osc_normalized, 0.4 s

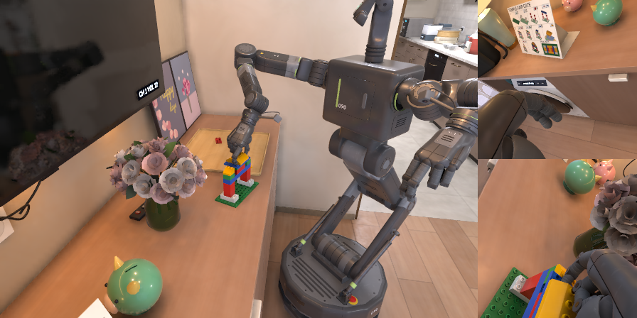R 443 -173 154, 3 -12 -99, 90 44 -3, 38, tips 13 10 115, 15 82 114, 7 45 63, -10 43 56, -22 42 51. L 358 420 327, 0 -1 -100, -100 0 0, 77, tips 15 0 124, 24 -93 126, 6 -93 125, -10 -40 66, -21 -39 60. Base. Camera 983 671 692, -47 -75 -47, -84 54 0

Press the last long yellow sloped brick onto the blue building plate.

[0.013, 0.020, 0.057, 0.000, 0.000, 0.000, 0.12, -0.018, -0.152, 0.036, -0.017, 0.133, 0.046, 0.000, 0.000, 0.000, 0.000, 0.000, 0.000, 0.000, 0.000, 0.000, 0.008, -0.004, -0.001, 0.000, 0.000, 0.000, -0.61, 0.000, 0.000, 0.000, 0.000, 0.000, 0.000, 0.000, 0.000, 0.000, 0.000, 0.000, 0.000, 0.000, 0.000, 0.000, 0.000, 0.000, 0.000]
